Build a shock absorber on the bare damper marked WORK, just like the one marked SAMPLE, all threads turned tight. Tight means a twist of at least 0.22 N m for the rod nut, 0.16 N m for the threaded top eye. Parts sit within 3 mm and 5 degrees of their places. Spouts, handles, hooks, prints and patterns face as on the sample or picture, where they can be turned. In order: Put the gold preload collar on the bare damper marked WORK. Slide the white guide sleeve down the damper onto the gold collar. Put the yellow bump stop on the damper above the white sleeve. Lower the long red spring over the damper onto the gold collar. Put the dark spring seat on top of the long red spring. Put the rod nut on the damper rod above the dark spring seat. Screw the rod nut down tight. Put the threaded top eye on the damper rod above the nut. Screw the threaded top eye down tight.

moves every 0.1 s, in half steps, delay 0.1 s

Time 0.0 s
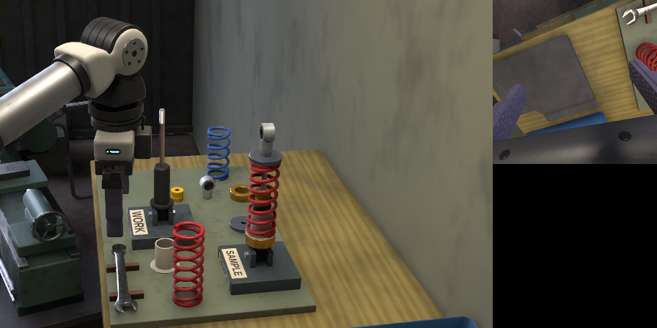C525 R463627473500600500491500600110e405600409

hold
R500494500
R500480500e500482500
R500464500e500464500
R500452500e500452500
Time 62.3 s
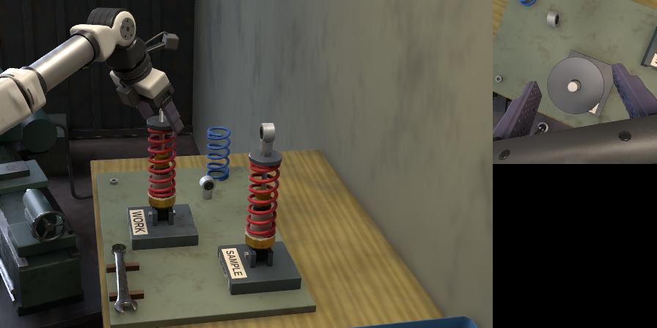C525 R468636578534587537573500432077e399608483

R464528477492512507500
R437542476489516511500
R417554489486518515460
R411558519484512518460
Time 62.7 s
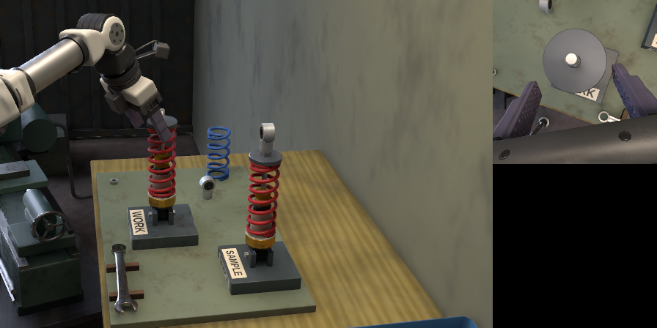C525 R461642575533589530568500427077e394607481

R418556550485504519460
R432556574486500517467
R448556586488502516500
R463556593488502516500
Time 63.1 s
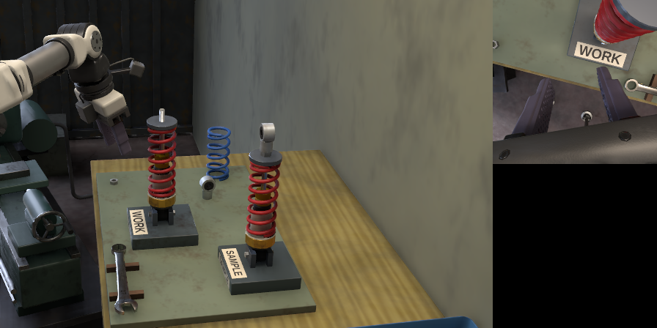C525 R444653583523595519564500423039e400600486

R472556597488502516500
R481554599491504515500
R485554600492504514500
R489556598490504513500
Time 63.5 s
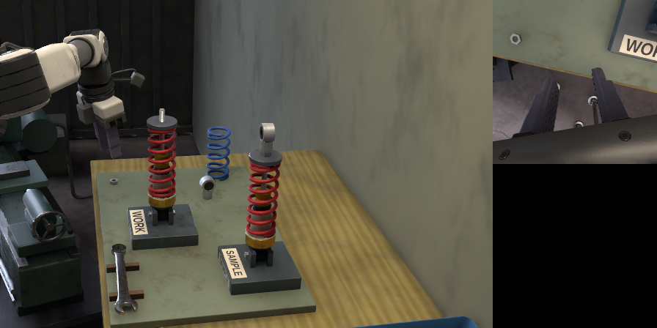C525 R438665603513599510562500422035e423594507

R491560597490502513500
R492566588491502511500e565538614
R493566573493500509500e550546595
R496554548494500508500
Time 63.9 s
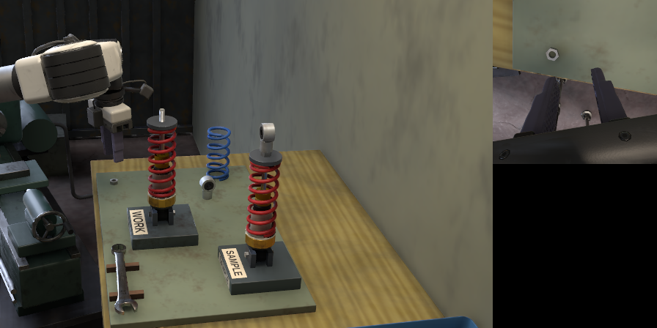C525 R436677622504600502560499420035e439598532

R497538523498498506500
R499518507
R499506502
hold
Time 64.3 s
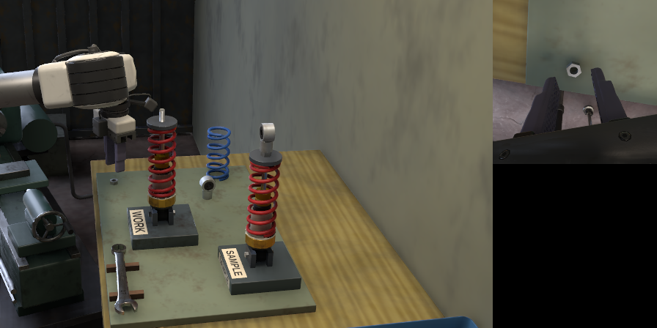C525 R435686629500600500561500421035e444604541

hold
R500510500
R498524499
R496536499
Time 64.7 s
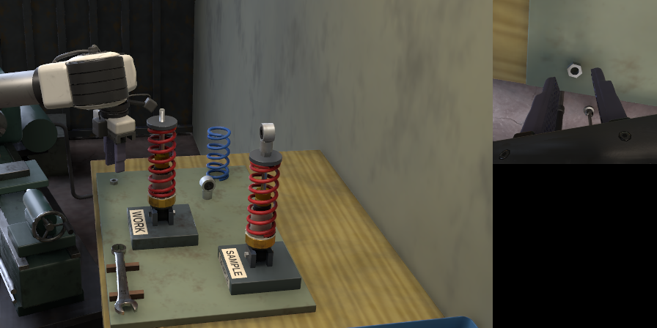C525 R435687629500600500561500421035e444604541

R496540499500500500489
R497534500
R498522499
R500510500
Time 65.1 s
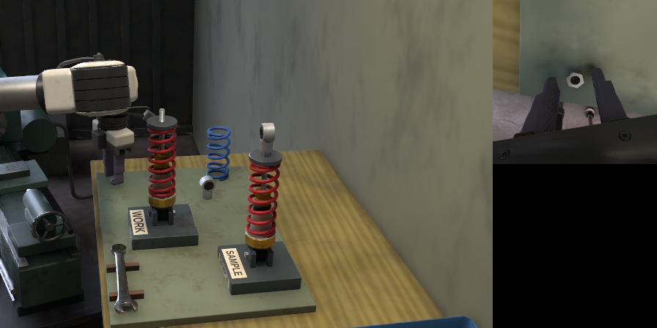C525 R434694629500600500561500421033e445608543

hold
hold
R500500500498500499485
hold
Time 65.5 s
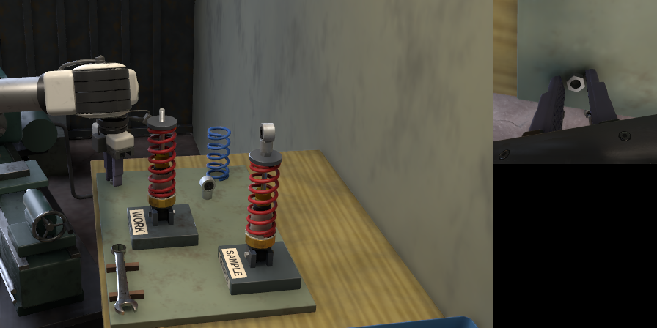C525 R434696629500600500561500421024e445609543

R500500500500500500500
hold
R500498497
R502482494501498498500
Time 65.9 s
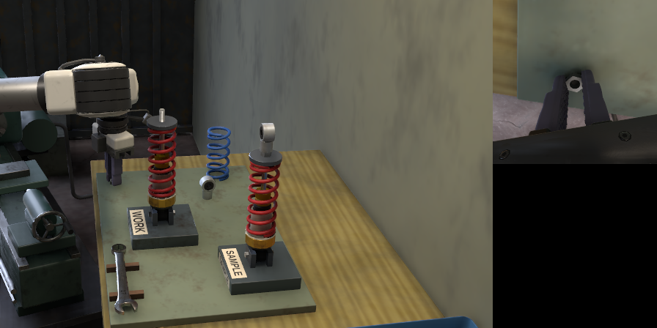C525 R434696629500600500561500421016e445609543

R507460491501494498500
R514432478500486500500
R521414466500480500500
R528404454500474500500
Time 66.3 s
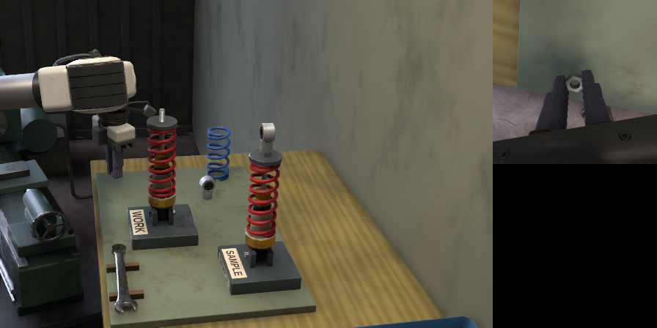C525 R435688626501600500564500424016e443604539

R532406449500472500500
R536406444499472502500
R536408441499472502500
R536410441498470499500
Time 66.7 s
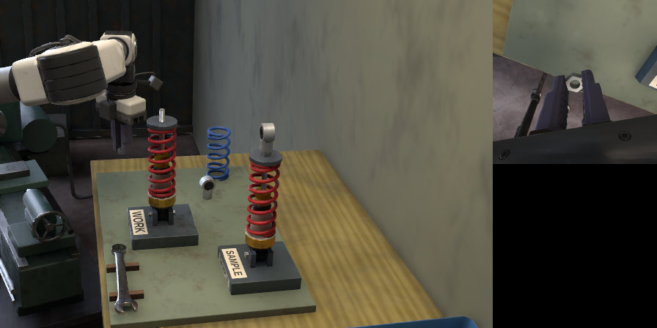C525 R442668616501600501578500437016e436596526

R538410441498470499500
R538410441499470502500
R538412438499470502500
R539414437497470500500e473494466
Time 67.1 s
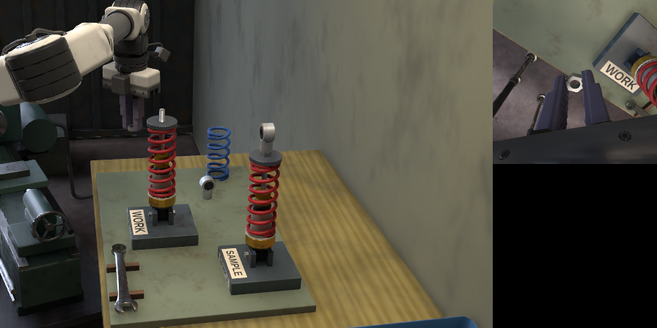C525 R449649604500600501589500455016e428592515

R539414437497472500500
R540418435497472500500
R541424431497472500500
R543442425497474500500
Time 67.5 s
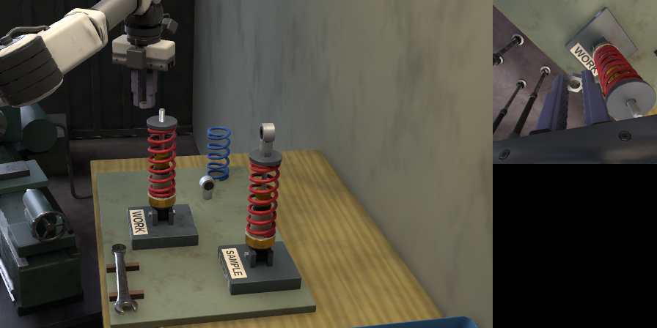C525 R457632591500600500597500474016e422590509

R543464425497478500500
R531492443500484500500
R517510468503490500500
R507514488
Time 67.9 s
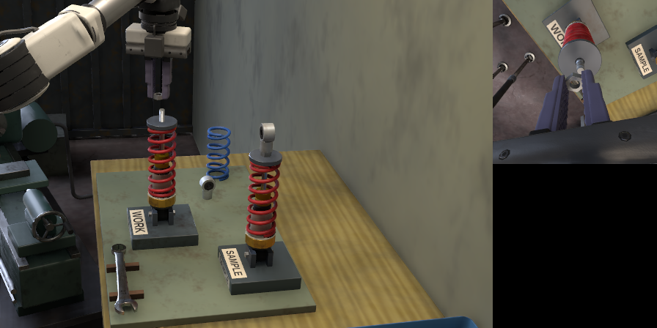C525 R466623577500600499599500490016e419591504

hold
hold
hold
R500502503
R501504506
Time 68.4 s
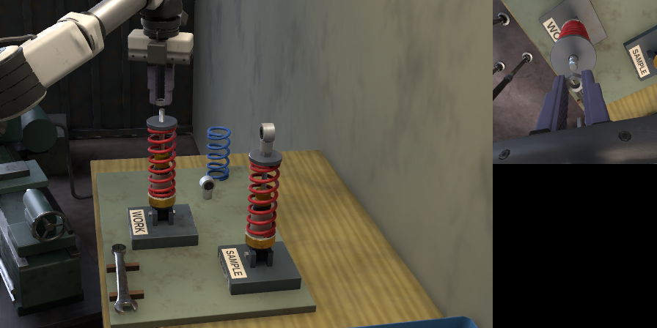C525 R466625575500600500600500492016e418593503

R499508507
R501510508
R502510507
R501510506
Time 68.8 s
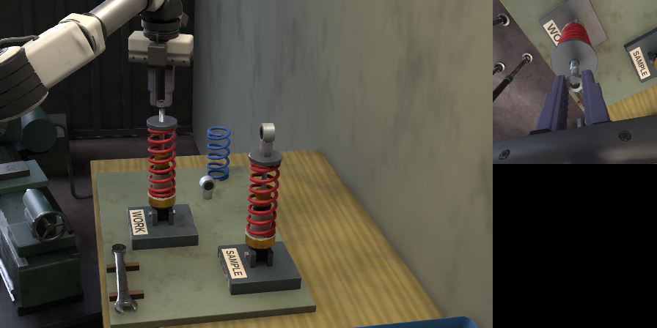C525 R467626577500600500600500492016e419594503

R499510504
R499510502
R500512500
R500512500
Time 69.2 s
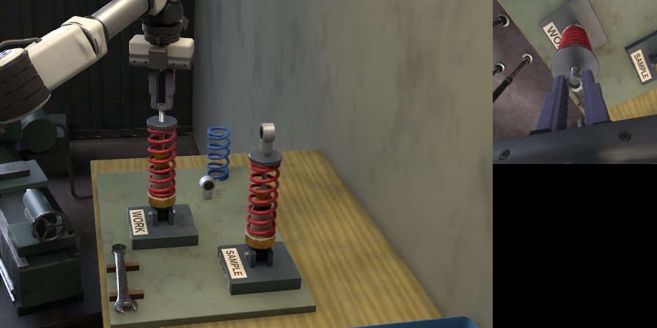C525 R467628578500600500600500492016e420594503

R500512500
R500510500
R500512500
R500512500
